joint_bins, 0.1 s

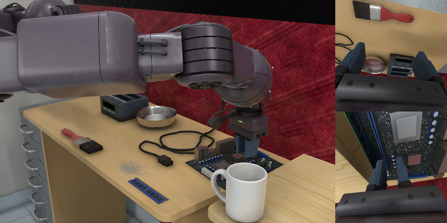R joints 116 70 -99 77 101 -66 37, 814 -342 57, 0 -1 -100, 11 99 -1, 22. L joints 108 73 -59 133 -84 95 -94, 566 149 217, 0 0 -100, 0 100 0, 94. Torso joints 84. Camera 104 -913 488, 58 74 -34, 78 -62 -2

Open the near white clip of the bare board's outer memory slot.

128 137 125 142 125 132 133 60 127 128 127 127 127 128 127 255 128
